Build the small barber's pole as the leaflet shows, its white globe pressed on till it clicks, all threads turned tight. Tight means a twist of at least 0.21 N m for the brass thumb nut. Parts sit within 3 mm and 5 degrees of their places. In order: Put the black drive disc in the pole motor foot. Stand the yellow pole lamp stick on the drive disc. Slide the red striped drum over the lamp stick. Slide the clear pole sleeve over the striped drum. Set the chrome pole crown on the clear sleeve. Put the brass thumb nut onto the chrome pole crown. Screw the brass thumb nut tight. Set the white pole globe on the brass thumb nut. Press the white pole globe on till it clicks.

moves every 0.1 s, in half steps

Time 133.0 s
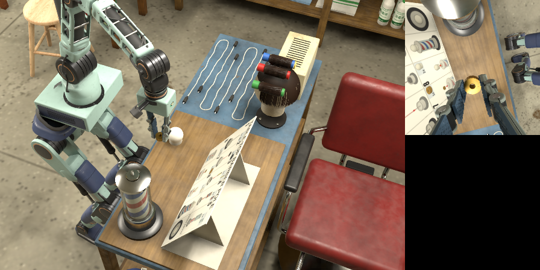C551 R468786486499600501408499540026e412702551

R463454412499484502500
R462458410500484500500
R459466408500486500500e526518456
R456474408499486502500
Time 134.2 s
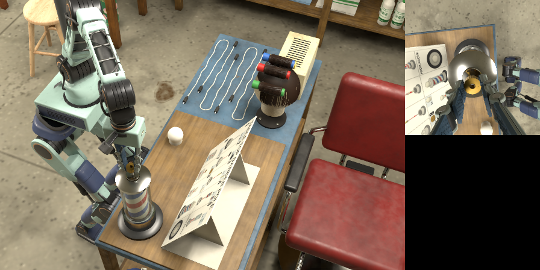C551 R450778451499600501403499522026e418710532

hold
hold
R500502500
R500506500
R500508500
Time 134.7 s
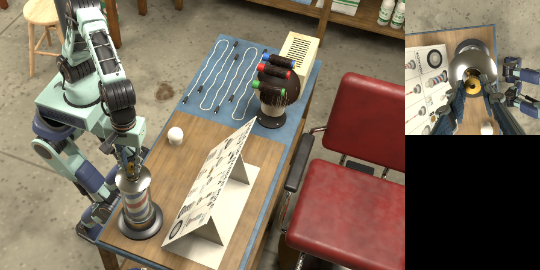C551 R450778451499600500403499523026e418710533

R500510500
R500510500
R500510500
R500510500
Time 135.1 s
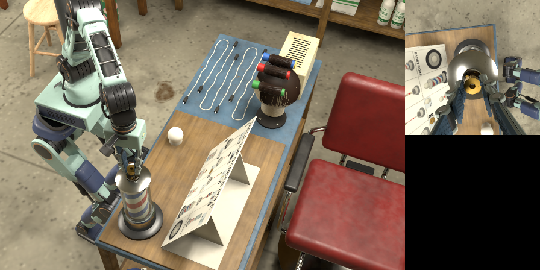C551 R450780451499600501403498523026e419710533

R500510500
R500510500
R500510500
R500506500
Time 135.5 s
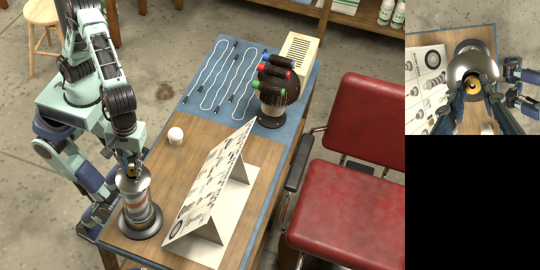C551 R450782451499600501403498522026e419710533

hold
R500500500
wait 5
R501502498500544500500
R501502498500590500500
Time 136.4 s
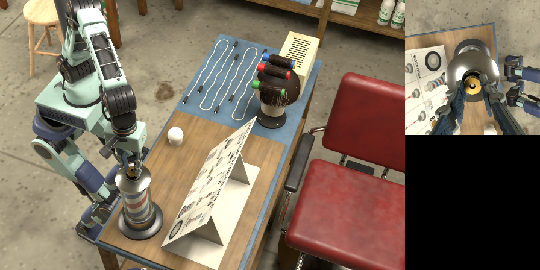C551 R450782451499600501406499535026e419710533

R501502498498608499500
R501502498498604499500
R501502498500578500500
R501502498500550500500
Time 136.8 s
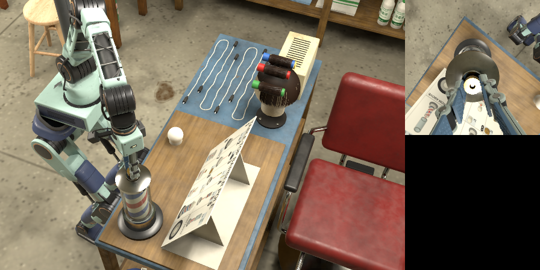C551 R450782451499600500448499586026e421710534

R501502498500536500500
R501502498500534500500
R501502498500536500500
R501502498500540500500
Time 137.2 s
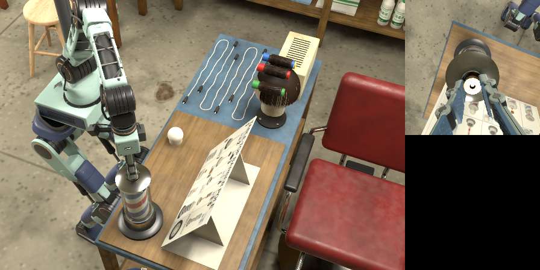C551 R450782451499600500479499598025e422710534

R501502498500564500500
R501502498500592500500e519504509
R501502498500606500500
R501502498500610500500
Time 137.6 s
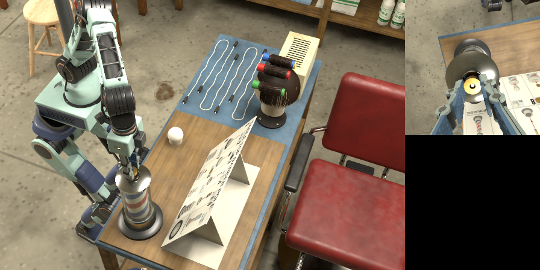C551 R450782451499600501530500595025e426711535

R501502498500610500500
R501502498500604500500
R501502498498576499500
R501502498498550499500
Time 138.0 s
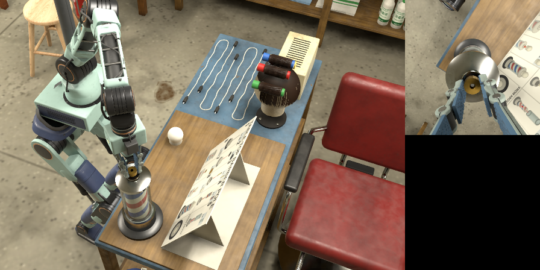C551 R450782451499600500591501542025e429712536

R501502498500538500500e514506505
R501502498500536500500
R501502498500534500500
R501502498500540500500
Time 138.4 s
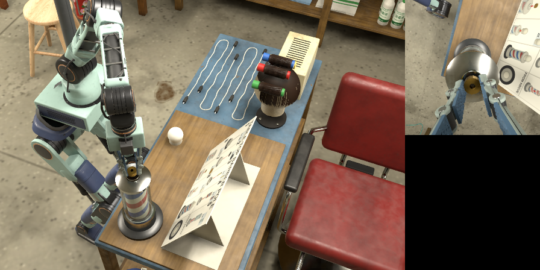C551 R450782451499600500599501515025e431713537

R501504498500566500500
R501504498500592500500
R501504498500604500500
R501504498500602500500e529514507
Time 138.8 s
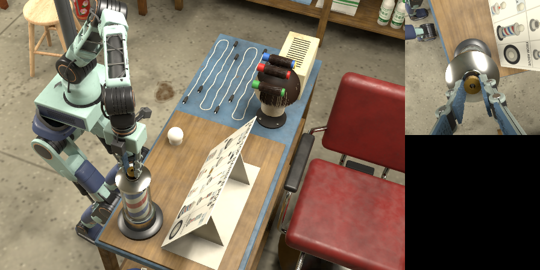C551 R450782451499600500589501454025e435715537

R501504498500578500500
R503504500500550500500
R501504498500538500500
R501504498500536500500
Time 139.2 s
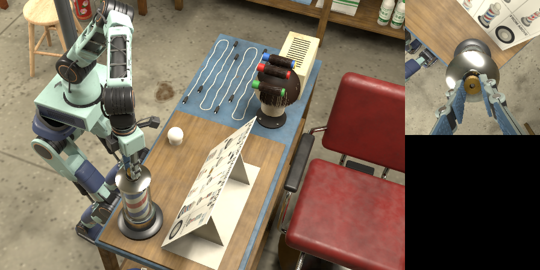C551 R450782451499600501559501419025e438717538

R501504498500536500500
R503504500500540500500
R503504500500566500500
R503504500500592500500e529520504
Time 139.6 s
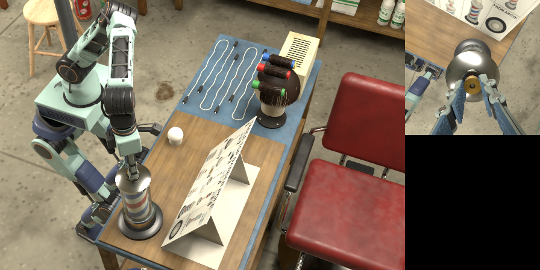C551 R450782451499600501525501403025e441718538

R503504500500604500500
R503504500500602500500
R503504500500578500500
R503504500500552500500
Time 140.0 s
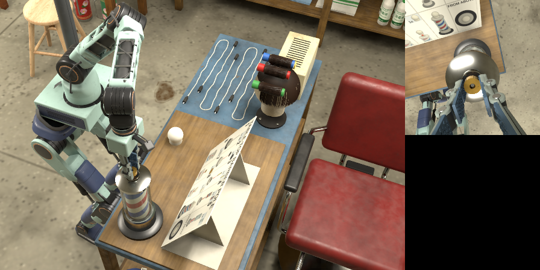C551 R450782451499600500456500410025e446722538

R503504500500538500500
R503504500500534500500e516514500
R503504500500536500500
R503504500500542500500
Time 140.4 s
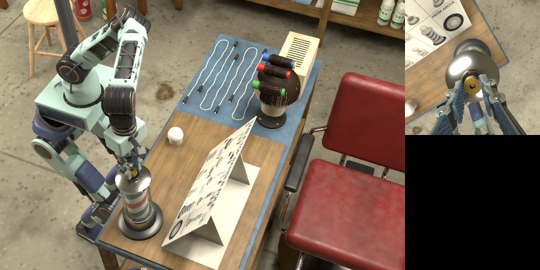C551 R450782451499600500433500426025e449725538

R503504500500566500500
R503504500500584500500
R503504500500560500500
R503504500500522500500
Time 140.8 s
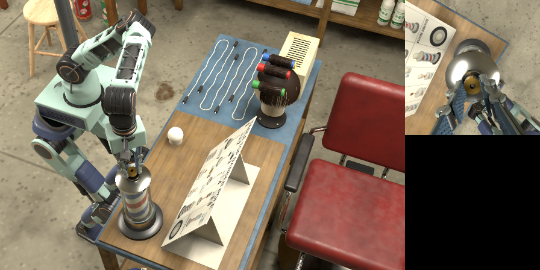C551 R450782451499600500406499466025e452728538

hold
hold
R503504500500496500510
R503502500500488500500
